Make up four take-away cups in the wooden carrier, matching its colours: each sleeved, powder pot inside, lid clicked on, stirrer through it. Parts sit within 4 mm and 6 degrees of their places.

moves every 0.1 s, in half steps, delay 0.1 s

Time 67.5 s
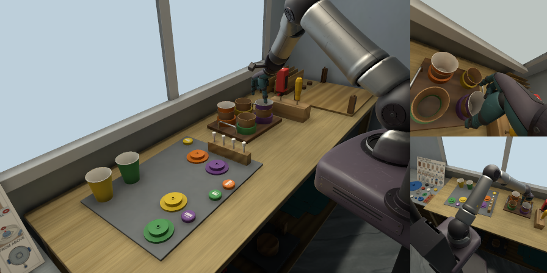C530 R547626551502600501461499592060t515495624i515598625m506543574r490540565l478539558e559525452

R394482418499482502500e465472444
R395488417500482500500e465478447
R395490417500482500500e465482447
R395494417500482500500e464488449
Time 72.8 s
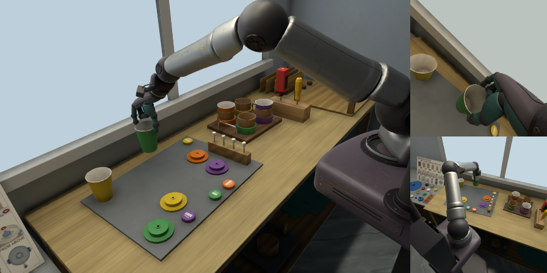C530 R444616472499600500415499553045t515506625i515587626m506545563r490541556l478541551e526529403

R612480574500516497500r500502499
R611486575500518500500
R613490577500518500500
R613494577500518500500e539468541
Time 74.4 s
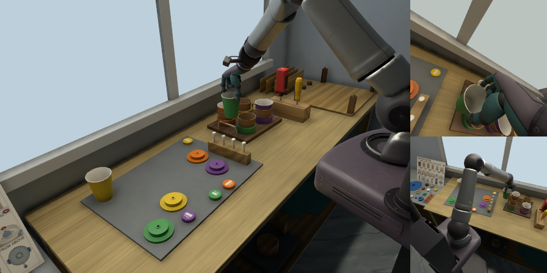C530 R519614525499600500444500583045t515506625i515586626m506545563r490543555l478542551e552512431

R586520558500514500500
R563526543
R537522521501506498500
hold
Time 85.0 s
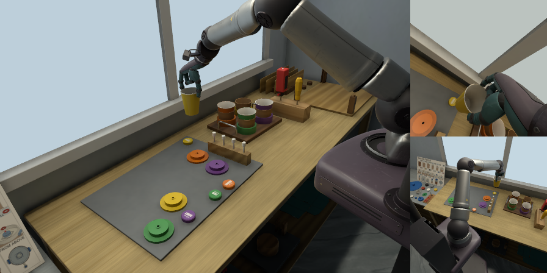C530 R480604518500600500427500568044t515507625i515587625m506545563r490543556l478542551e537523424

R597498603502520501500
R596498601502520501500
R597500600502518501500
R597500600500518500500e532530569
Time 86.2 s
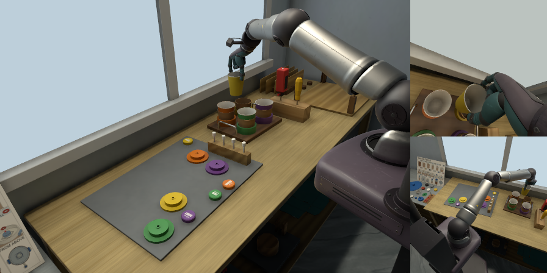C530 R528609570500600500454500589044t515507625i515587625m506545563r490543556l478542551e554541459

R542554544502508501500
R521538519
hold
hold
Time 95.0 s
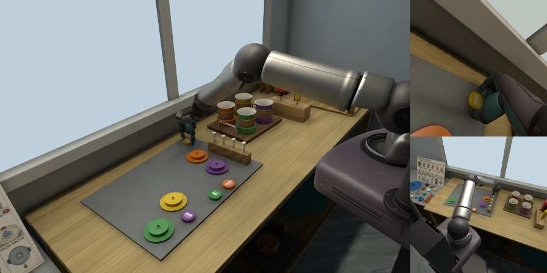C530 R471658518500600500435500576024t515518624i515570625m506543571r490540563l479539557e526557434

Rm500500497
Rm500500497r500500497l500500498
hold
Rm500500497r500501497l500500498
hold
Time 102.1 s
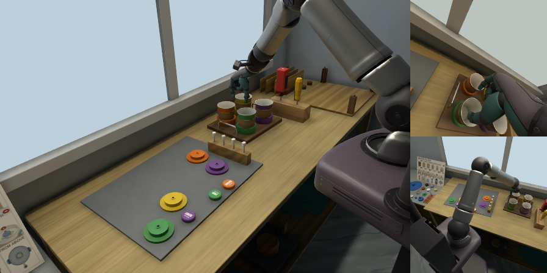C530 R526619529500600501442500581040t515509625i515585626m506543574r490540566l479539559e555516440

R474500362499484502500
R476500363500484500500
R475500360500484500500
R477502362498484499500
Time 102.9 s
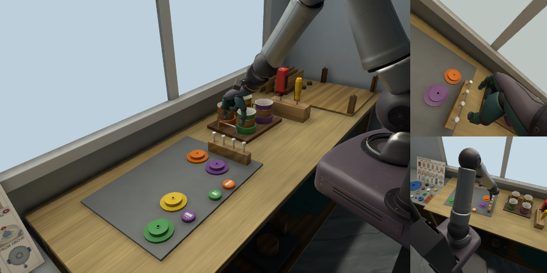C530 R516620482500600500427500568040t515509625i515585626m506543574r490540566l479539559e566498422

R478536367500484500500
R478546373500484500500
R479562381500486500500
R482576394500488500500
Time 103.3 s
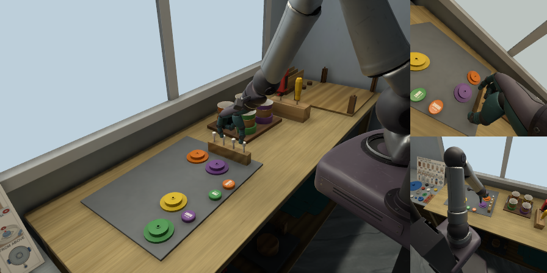C530 R512627460500600500421500561040t515509625i515585626m506543574r490540566l479539559e557499408

R486594412502490501500
R489606433502492501500e388598439
R495600458e401600460
R499584479e425586479
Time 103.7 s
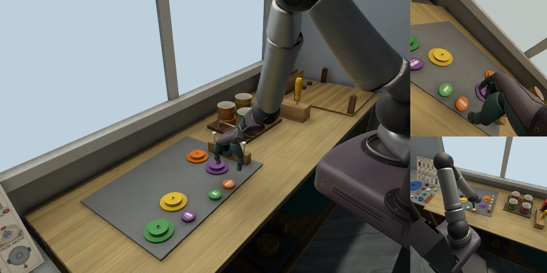C530 R509643445500600500417500556040t515509625i515585626m506543574r490540566l479539559e540510395

R502550491e456554491
R502524497e480528497
Re494508498
hold
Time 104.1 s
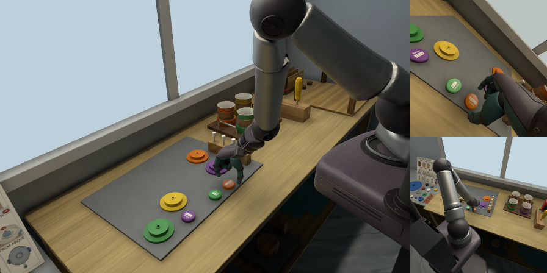C530 R508652443500600500417500556040t515509625i515585626m506543574r490540566l479539559e530521392

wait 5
R502514501t500504500i500496500
R502526501499500502500
R502534501i500496500
R503528500t500503500i500495500
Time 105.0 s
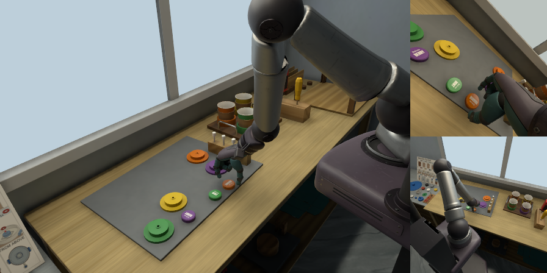C530 R508654443500600500417500556036t515512625i515582626m506543574r490540566l479539559e528524393

Rt500503500i500495500
R503506500t500503500i500495500
Rt500504500i500495500
Rt500504500i500494500
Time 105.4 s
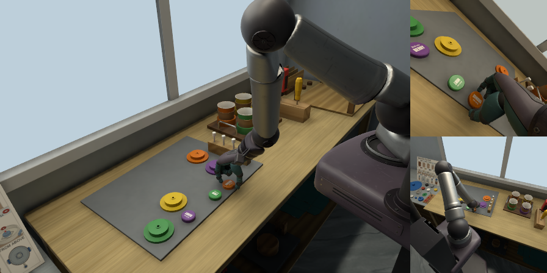C530 R508658443499600500417500556030t515515625i515576626m506543574r490540566l479539559e526527394

Rt500504500i500494500
Rt500504500i500494500
Rt500502499i500497499
R503494500t501507499i501493499m500500498r500500498l500501499
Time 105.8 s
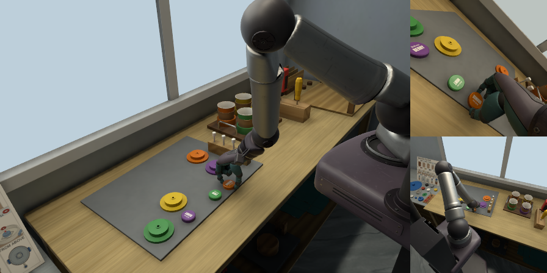C530 R508658444499600500417500556024t515518625i515571626m506543574r490540566l479539559e526528394

R503474500t501509499i501491498m500500497r500500497l501500497
R503446505t501509499m500500497e536448500
R502414520500502500500t501510499i501490498m500500497r500500497l501500497e561416510
R505396539500504500500m500500497r500500497l500500497e583400527
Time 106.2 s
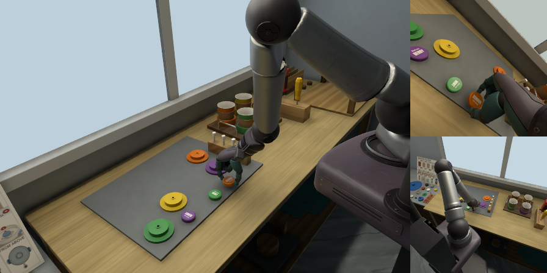C530 R508653444499600500417500556023t515518624i515570626m507543571r490540563l480539557e528524394

R505394565500506500500m500500497e594402552
R507404587498508499500m500500497r500500497l500500498e593418569
R507420607500510500500e585440583
R507436620500512500500t500510498m500500497r500501497l500501498e576460591
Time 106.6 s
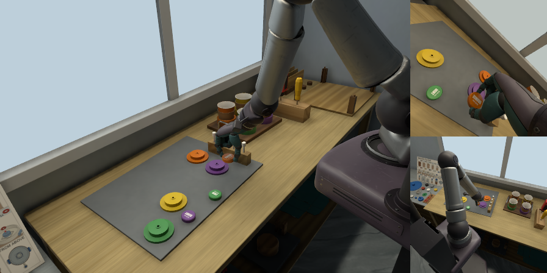C530 R509636455500600499419500559023t515519625i515570626m507543567r490540560l479539554e543508401

R508452629500514500500e567478599
R508464631500514500500
R508474629500514500500m500501498r499501499l500501499
R509480624502512501500e554512596
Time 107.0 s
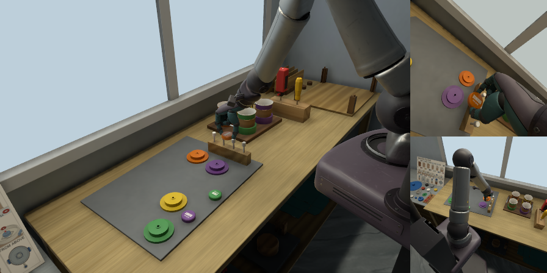C530 R510628477500600499424501565023t515519624i515570626m507543565r490541557l479540552e555503417

R509484627502512501500e519524569
R509488630502514501500m500501499r500501499l500501499
R508494634500514500500
R507498633500514500500
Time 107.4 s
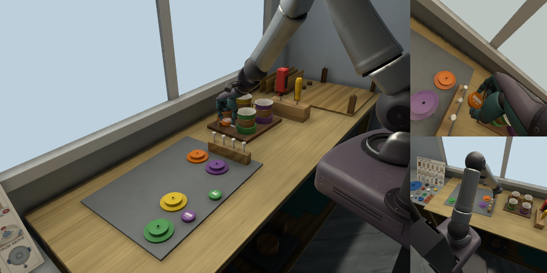C530 R511626499500600499430500571024t515519624i515570626m507545563r490542556l478541551e560506431

R509498637500514500500
R508498634502514501500
R510498636502514501500
R510500636503514500500
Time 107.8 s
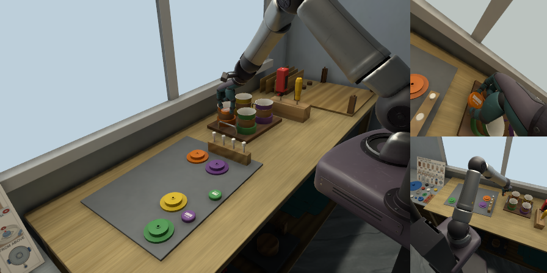C530 R512626523500600499436500577024t515519624i515570626m507545563r490542556l478542551e551517437

R508502634503514500500e479592562
R507504633502514501500e489600568
R508510616502514501500e499594566
R506516589502510501500
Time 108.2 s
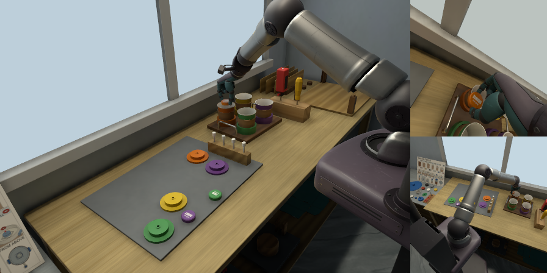C530 R513626546500600499442500582024t515519624i515570626m507545563r490542556l478542551e546532447

R505516552502506501500
R504510524
hold
hold
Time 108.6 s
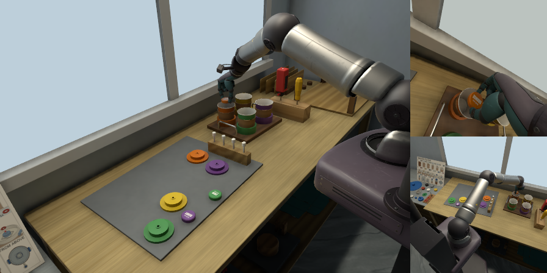C530 R513629555500600499445500584024t515519624i515570626m507545563r490542556l478542551e547543454

R501498498
hold
R500502500
R500510503
R500516503
R502518501
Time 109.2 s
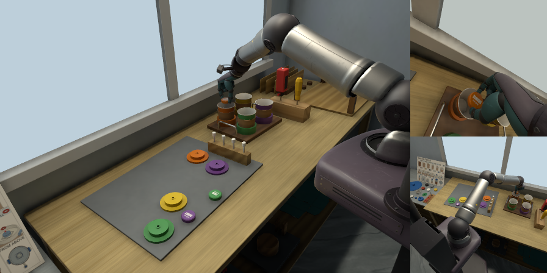C530 R513630555500600500445500584024t515519624i515570626m507545563r490542556l478542551e547544454

R503514500
hold
hold
R501498498
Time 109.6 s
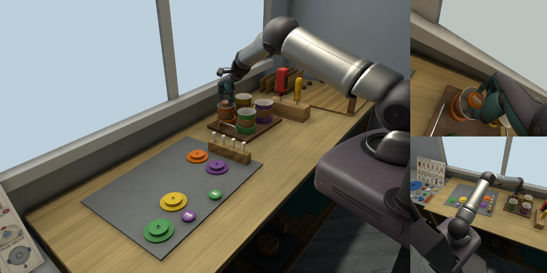C530 R513633556500600500445500584024t515519624i515570626m507545563r490542556l478542551e547546455

hold
Rt500508499i501491498r500501500
Rt500504500i500496500
Rt500499500i500501500r500499500
R501496498t500498500i500503500r500499500
Rt500496500i500504500
R503492500t500488500i500514500m500499504r500499502l500499501
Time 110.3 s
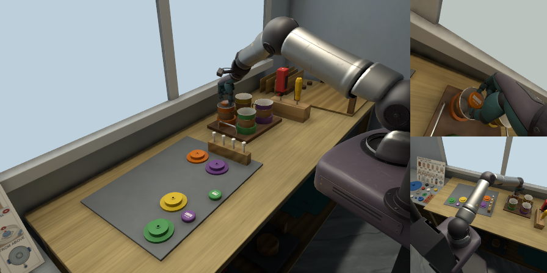C530 R513633556500600500445500584027t515517624i515572626m507545563r490542556l478542551e547546455

R503486500t500492500i500512500m500498507r500499506l501498505
R503470500t500496500i500508500m500498507r500499506l500499504
R501452498m500500506l501498504
R502452497m500501505r500500502l500499504
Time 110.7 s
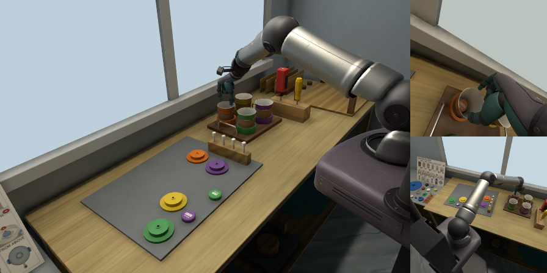C530 R513631556499600500445500584040t514508624i515585626m507543569r490541561l478540554e547545455

Rr500500502l501499504
Rr500500502l500501503
Rr500500502l500500502
R503498500r500500502l500500501
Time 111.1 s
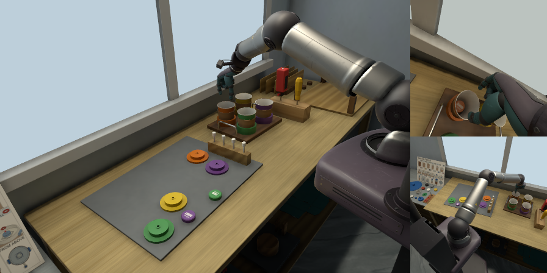C530 R513625556499600500445500584040t515509625i515585626m507544574r490541564l479539559e547542453

hold
R501490486500498500500
R497478465500496500500
R492472430500492500500
R488472396500488500500e497416439
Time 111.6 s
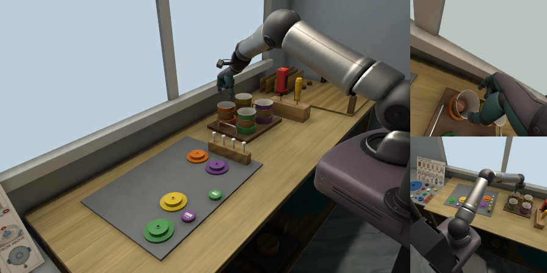C530 R513624554500600500445500583040t515509625i515585626m507544574r490541566l478539560e546540452

R485480374500484500500e505406430
R484486362498482499500e512410430
R484492360498482499500
R484494360498482499500
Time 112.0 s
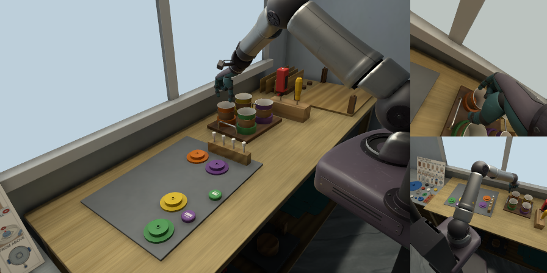C530 R510620535499600500438499578040t515509625i515585626m507544574r490541566l478539560e547524440

R485496361498482499500
R485496361498482499500
R485498361498482499500
R485498361500482500500e540446453
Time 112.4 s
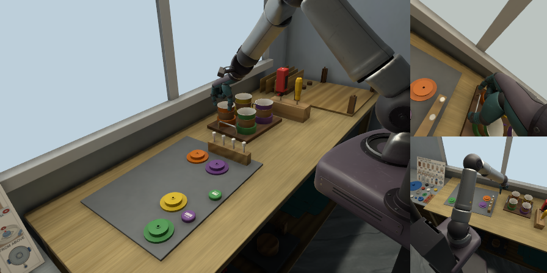C530 R507619511500600500430500571040t515509625i515585626m507544574r490541566l478539560e551511429

R485500361500482500500e544450461
R485500361500482500500e545456466
R485504361498482499500e542464472
R485510361498482499500e529472470
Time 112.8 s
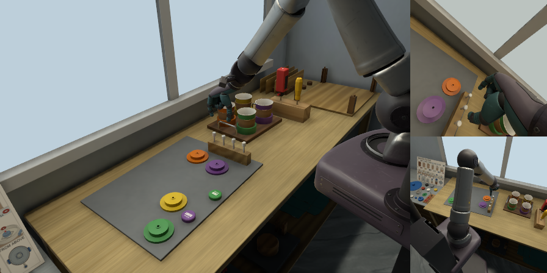C530 R504619487500600501423500564040t515509625i515585626m507544574r490541566l478539560e559502421

R487516365498484499500e500482449
R488522370498484499500
R487530372500484500500
R487540375499484502500
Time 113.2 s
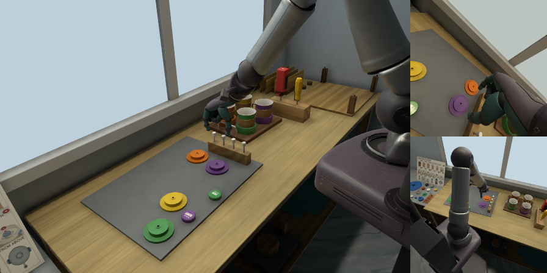C530 R501621464501600500417501556040t515509625i515585626m507544574r490541566l478539560e560498413

R487554378500484500500
R488568386500486500500
R492586401500488500500
R494602421500490500500e402592412
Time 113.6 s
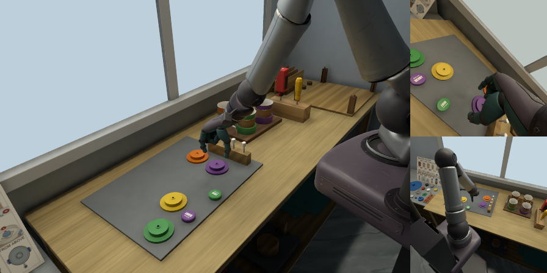C530 R498630443501600500412501548040t515509625i515585626m507544574r490541566l478539560e549502396

R497604446e406600428
R499594469502496501500
R501568486
hold
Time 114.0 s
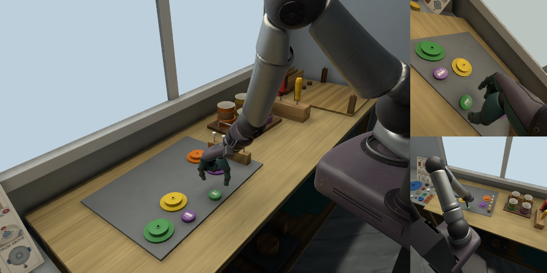C530 R497647432501600500410501543040t515509625i515585626m507544574r490541566l478539560e533518383

R504514498
hold
hold
hold
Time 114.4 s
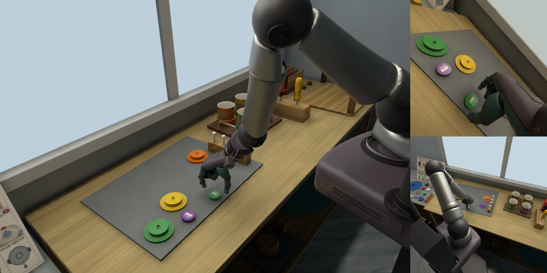C530 R497652431500600500410500543040t515509625i515585626m507544574r490541566l478539560e530523381

R500512500499500502500t500504500i500498500
R498524499
R498532499
R501528498t500503500i500497500
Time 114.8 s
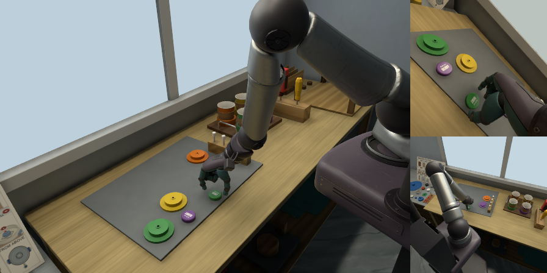C530 R497655431500600500410500543036t515512625i515583626m507544574r490541566l478539560e528525382

R503518500t500503500
Rt500503500i500497500
Rt500503500i500495500
Rt500504500
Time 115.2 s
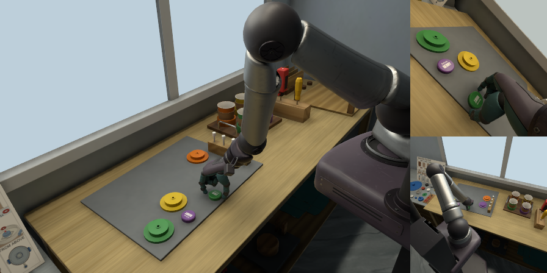C530 R497658431500600500410500543032t514515625i515580626m507544574r490541566l478539560e526529381

Ri500493500
Rt500504500i500493500
Rt500504500i500492500
R501494498t501500500i500497500
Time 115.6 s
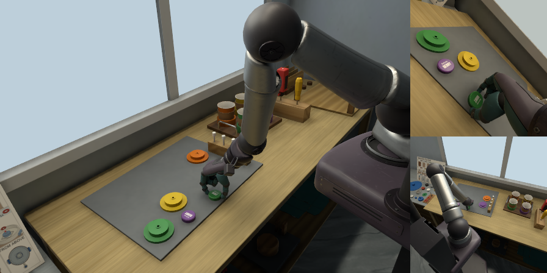C530 R497658431500600500410500543025t515519625i515573626m507544574r490541566l478539560e526529381

R503474500t501505499i501493498r500500499l500500499
R505446504t501510498i502490497m500500497r500500497l501500497
R509414517500504500500
R514396537500506500500t500511498m500500497r500500497l501501497e575400537
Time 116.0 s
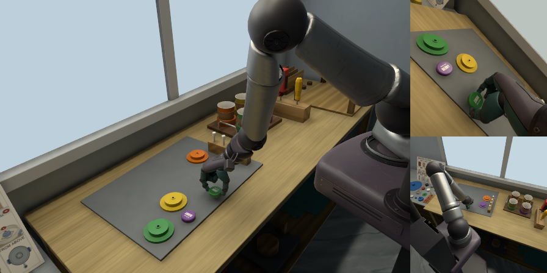C530 R497653431500600500410500543024t515519624i515571625m507544572r490541564l479539558e528525382

R523394561500510500500t500509499m500500497r500500497l501501497e582402555
R531404583500514500500m500500497e581416569
R538422599500516500500t501509499m500500497r500500497l500500498e573434581
R543438610500518500500m500500497l500500498e564452584
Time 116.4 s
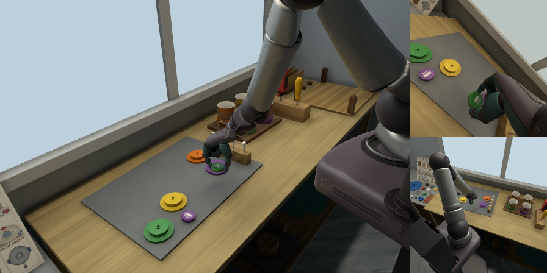C530 R500636442500600500413500549024t515519624i516571625m507544568r490541561l479540555e541509390

R545452617500520500500m500500497r500501497l500500498e554468584
R545462623500520500500e545480582
R546472626500522500500m500500497r499501498l500501498e536492580
R547480627500522500500e530500578
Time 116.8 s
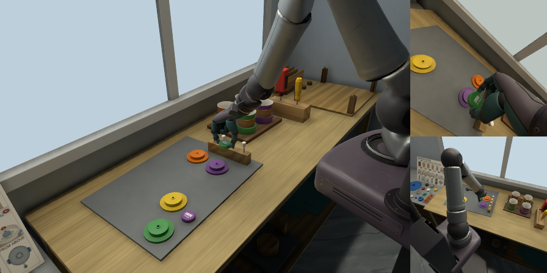C530 R508628462500600500419500559024t515519624i516571625m507544565r490541558l479540552e551502405

R549486628500522500500e523508577
R549492628500520500500i500491499m500501499r500501499l500501499
R549496628500520500500
R549498628500522500500
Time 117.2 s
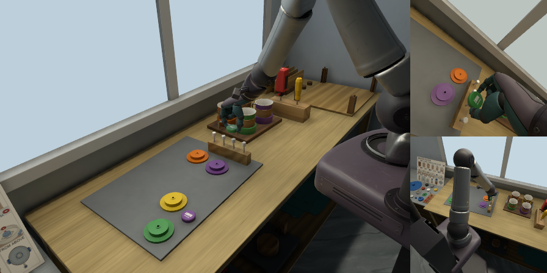C530 R515626484500600499427500568024t515519624i515571625m507545563r490542556l478541551e556503418

R547498627502522501500
R547498627502522501500e489538555
R547500627502522501500
R547500627500522500500
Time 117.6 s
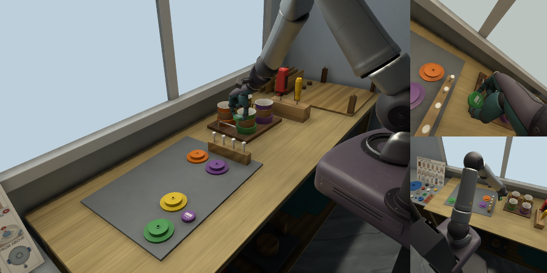C530 R523626506500600499436500577024t515519624i514571626m507545563r490542556l478542551e557507430

R549502625500522500500
R547506621501520498500
R538512599503516500500
R527518572502512501500
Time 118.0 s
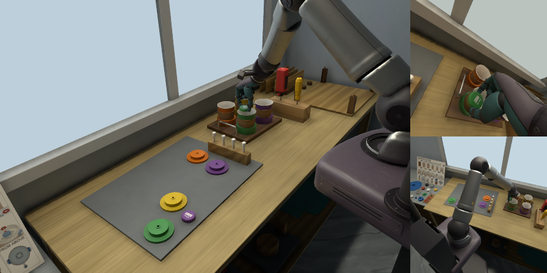C530 R531627528500600499447501585024t515519624i514571626m507545563r490542556l478542551e553516439

R517514539502508501500
hold
R505500504
hold
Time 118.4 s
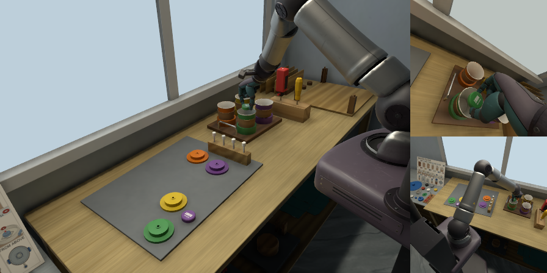C530 R534629535500600499450500587024t515519624i514571626m507545563r490542556l478542551e552522444

hold
R500506503
R500512503
R500518503
R502518501
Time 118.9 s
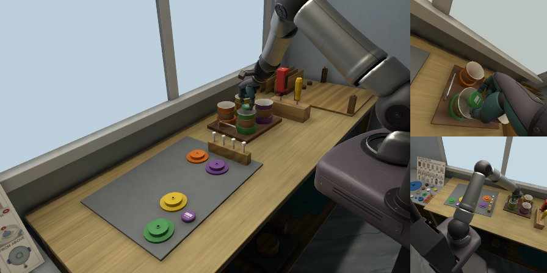C530 R534630536500600500450500587024t515519624i514571626m507545563r490542556l478542551e552523445

hold
hold
hold
hold
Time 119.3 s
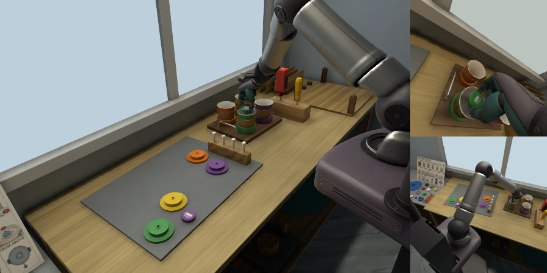C530 R534633536500600500450500587024t515519624i514571626m507545563r490542556l478542551e552525446

Rt500505499i501495499
Rt500501500i500499500
Rt500498500i500502500
R501496498t500496500i500504500
R501490498t500490500i500512500m500499503r500499502l500499501
R501482498t500490500i500512500m500499506r500497503l501498505
R503464500t500494500i500508500r500499506l500499504
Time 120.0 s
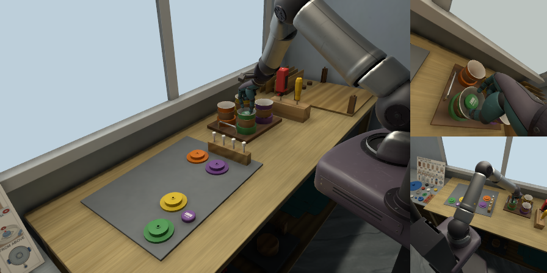C530 R534632536500600500450500587031t515514625i514577626m507545563r490542556l478541551e552524446

R503450500m500500506r500499504l500499503
R501456498t501501500m500500506r500500503l500499504
Rr500500502l501499504
R502492497t500501500r500500502l501500504
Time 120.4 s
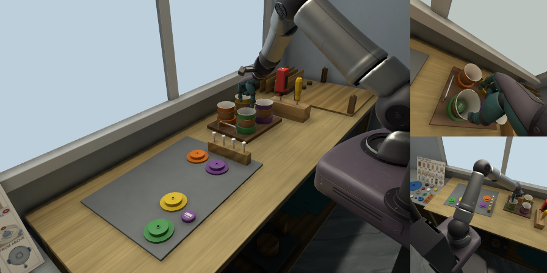C530 R534626536500600500450500587041t515509625i514585626m507544571r490540562l478539556e551522443

Rr500500502
Rr500500502
R501496496m500500501r500500502
R492486481500496500500
R482476458500492500500
